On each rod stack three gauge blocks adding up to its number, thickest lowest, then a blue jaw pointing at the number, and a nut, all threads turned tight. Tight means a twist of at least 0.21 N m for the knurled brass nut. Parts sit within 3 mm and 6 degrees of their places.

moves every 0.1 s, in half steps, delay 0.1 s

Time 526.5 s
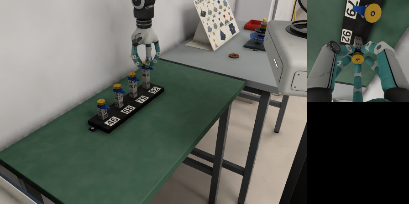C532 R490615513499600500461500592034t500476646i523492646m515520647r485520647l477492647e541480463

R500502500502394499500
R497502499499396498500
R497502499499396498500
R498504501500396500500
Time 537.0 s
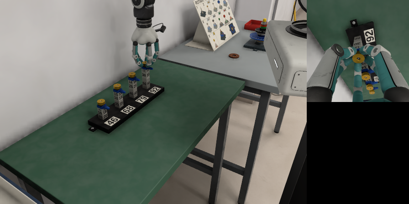C532 R490614514500600500475500403026t500482647i518494648m514519647r487518647l481494647e541480464

R499504496500580500500t500517488i473509481m481475481r518474481l525508482
R499502498500598500500t500519487i471511479m480475479r519473479l527509480
R499502496500606500500t500519488m481476480r518474480l526510481
R499500496500608500500i473512480
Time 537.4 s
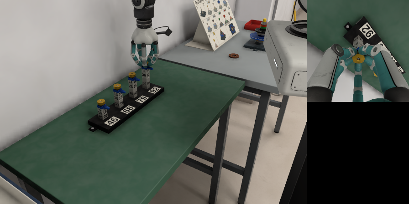C532 R490615514500600500428500431022t500483645i516493646m512516646r489517647l483494646e542480464

R497500497500606500500r517473480
R497500497499604498500t500518489
R496500495499602498500
R496500495500602500500i473513481r516473480
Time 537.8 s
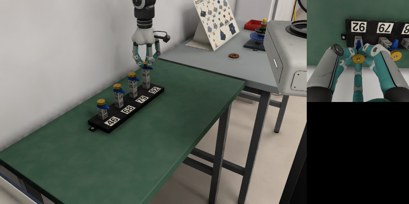C532 R490615514500600500400500503022t500484645i516493646m512516646r489517647l483494646e542480464

R496500495500602500500
R494500496500602500500
R494500496499604498500
R495500498499604498500i473513480l525512482
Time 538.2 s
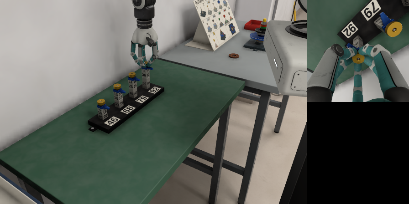C532 R490615513499600500430500571022t500483645i516494646m512516646r488516647l483494646e542480463

R495500498500602500500
R493500498500602500500
R493500498500602500500
R493500498500602500500
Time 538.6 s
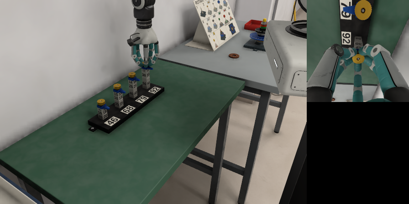C532 R490615513500600500499500600022t500484645i516494646m512516646r488516647l483494646e541480463

R493500498500596500500i474514480l526512481
R494500500500582500500
R494500500500570500500
R494500500500566500500
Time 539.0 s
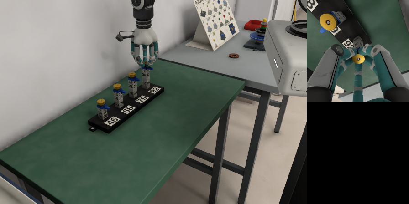C532 R489615513500600500563500577022t500484645i516494646m512516646r489517647l483495646e541480463

R494500500500566500500i474516480m481476481r515471479l526509481
R494500500500566500500
R494500500500566500500i475518480m479478481r513470479l527506481
R496500501500566500500
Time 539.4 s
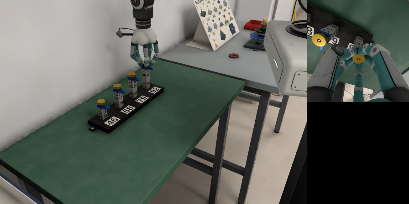C532 R489615513500600500592500539022t500484645i516492646m514515646r491518647l483497646e541481463

R496500501501566502500i475519479m477478480r512469479
R496500501501568502500
R496500501500568500500i476521479m476480480r512469479l527502482
R498500501500566500500i477523479m474481480r514471479l528499482
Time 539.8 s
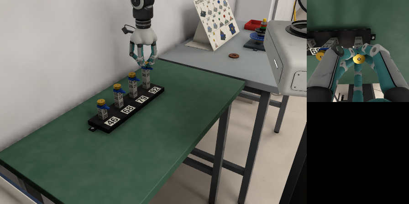C532 R489615513500600500600500491022t500484645i515491646m516514646r488517647l483500645e541480464

R498500501500554500500i479525481m473483481l529495482
R497500499500530500500i479526480m472483480r513469478l529494481
Rt501516490i479526480m471485481l530493482
Rm471486481l531492481
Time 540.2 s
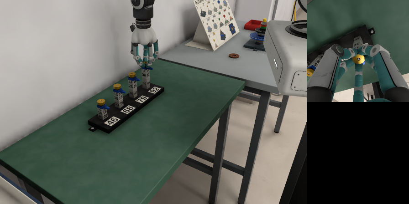C532 R489615514500600500590500456021t500484645i516493646m516511646r490518647l482501645e541481464

hold
Rt500510495i486512490m485488490r509482490l519496490
Rt500501499i498500499m499499499r502499499l502501499
Rt500499500i499498500m501500500r501501500l500502500
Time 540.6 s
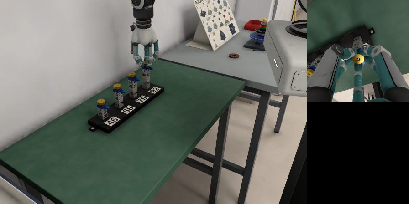C532 R489615514500600500590500456022t500484645i517496646m515512646r488517647l481498646e541480464

Ri500498500r500501500l499501500
R497502499500500500500t500500499m499500499r499500499
Rt500499499i500500499m499501499l499499499
R497502497500488500500t500496500i503499499m501504499r497502499l496498499
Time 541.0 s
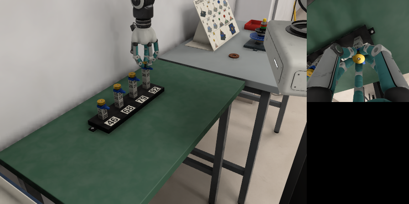C532 R489614514499600500590501456026t500482646i519494647m518513647r488520648l479500646e541480464

R497502497499468498500t500494501i506498499m500506500l496495500
R497504497501444497500m499507500r497501499l497494500
R497504497502424499500m497504501r499499500l499495501
R497504497500420500500t500498501i501500501
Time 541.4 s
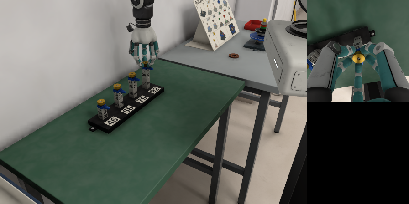C532 R489614514500600500598500478033t500477646i523493646m517518646r486522647l476496646e541480464

R497502497500432500500l501498500
R497504497500452500500l501499500
R497502497500476500500
hold
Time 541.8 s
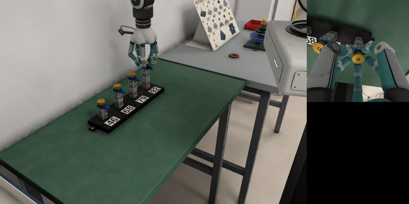C532 R489614514499600500596500527034t500475647i524492647m515520647r485520647l476493646e541480463

hold
R497504499
Rt500504500i496501500m498497500r502497500l502500501
Rt500506500i494502500m496496500r503495500l504501501
Rl505501500
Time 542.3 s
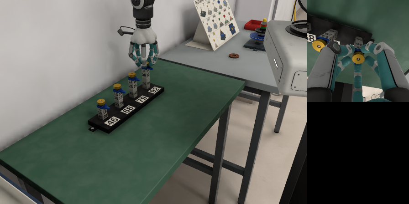C532 R489614514499600500595501530032t500477647i522493647m514519647r486520647l477493647e541480463

Rt500506499i494502499m496496499r500499499l506502499
R497502497500502500500t500506500i494502500m499500500r500500499l506502500
Rt500503500i499500500l501500500
R497504497t500507496i488504493m492489493r510487493l512504493
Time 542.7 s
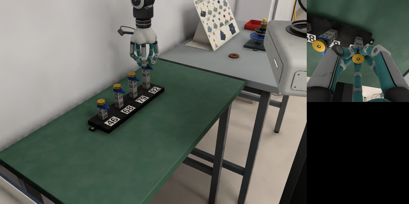C532 R489614514499600500596501529026t500483647i518495648m513518648r486519647l481494648e541480463

Rt500515490i477507484m484478484r517477485l523507484
R497504499499510498500t500517489i475508482m482476482r518476483l525508483
R497502499499528498500t500515491i477507485m484480485r516479486l522507486
R496502499500542500500t500515491m483481485r516479485l522508485
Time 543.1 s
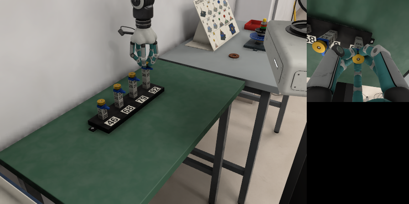C532 R489615514500600500597500524022t500484646i516494646m513515646r488517647l482494646e541480464

R496502499500546500500i477509484m482481484r515478484l523508484
R497502499500538500500t500515491i478511485m480482484l523506485
R497502499500520500500t500517489i476513482m477481482r513473481l526505483
Rt500519487i474516479m474480479r513470479l529504480
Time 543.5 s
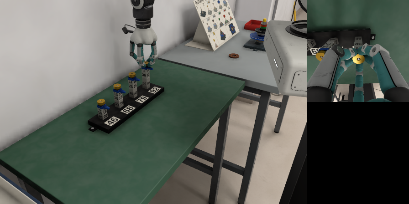C532 R489615514500600500600500495022t500484646i514491646m516512646r491519646l482497646e541481464

Rt500520487i474517478m472480478r513468478l531503479
Rm472481478r513468477
Ri475518478r512468478
Rm471481478
R497500499
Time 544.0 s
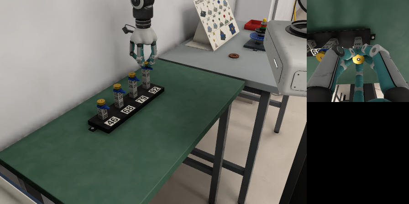C532 R489615514500600500600500495022t500485645i514492646m515513646r491519647l484494646e541481464

R499498498i475519479m471482478r512467478
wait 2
Rt500511494i485511490m482488489r509481489l518504490
Rt500501499i498501499m498499499r501498499l502501499
Rt500499500i501500500m501500500r500501500l499500500
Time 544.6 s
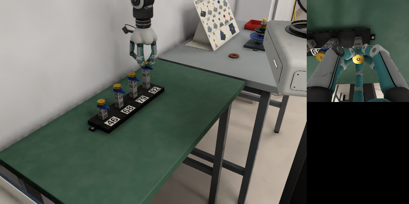C532 R489615514500600500600500495022t500484646i514492646m515513646r490519647l483494646e541480464

Rm500501500
R497502499502500499500t500500499i500501499r499500499l500500499
R497500497t500500499i500501499m499501499l500500499
R497488497t500497499i504500499m502504499r497503499l497499499
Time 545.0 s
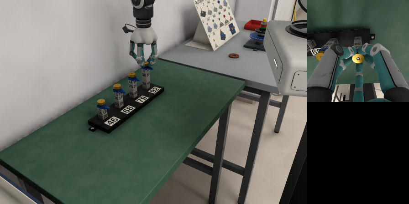C532 R489614514500600500600500495026t500482646i516491646m517514647r490521647l481493646e541480464

R499470496t500490500i510499500m502509500r493505500l492497500
R509448490t500486500i515498500m504512500r492507500l488496500
R520432480t500486501i514498501m504512501r491508501l487496501
R537426467t500488501i513498501m505511500r492508500l488497501
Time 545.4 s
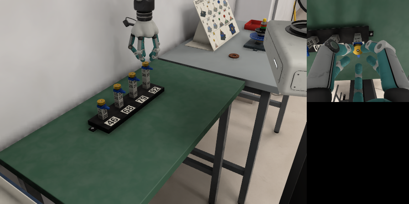C532 R491605513499600501600501495044t500471646i526490646m519523646r483526646l473491646e544475461

R549428459t500489501i511497501m506510500r492509500l488497501
R555434457499502498500t500490500i511497500m506509500r493508500l489497500
R552444460t500493500m504506500l493498500
R538462469r498502500
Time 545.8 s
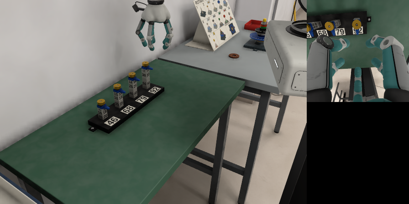C532 R502590505499600501600501494070t500458647i540487647m525534647r475535647l460487647e555461452

R523480477
R510494488
hold
hold
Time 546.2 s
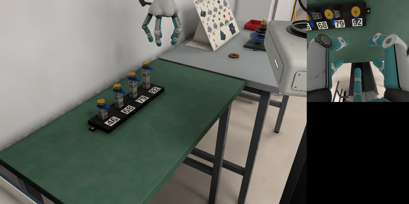C532 R508585501500600501600500494074t500456647i543486646m527536647r473536647l458486647e562455447

hold
R497504497
hold
R495504498
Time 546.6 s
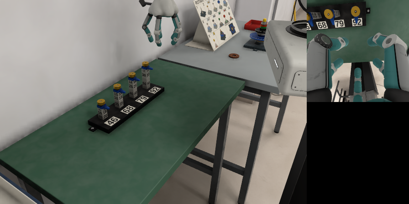C532 R508585501500600500600500494074t500456647i543486646m527536647r473536647l458486647e562455447

R495504498
hold
hold
hold
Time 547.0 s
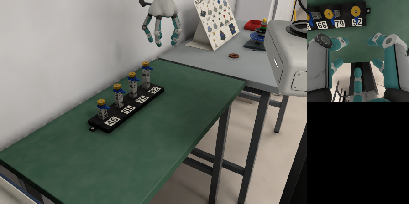C532 R507586501500600500600500494074t500456647i543486646m527536647r473536647l458486647e561455447

done
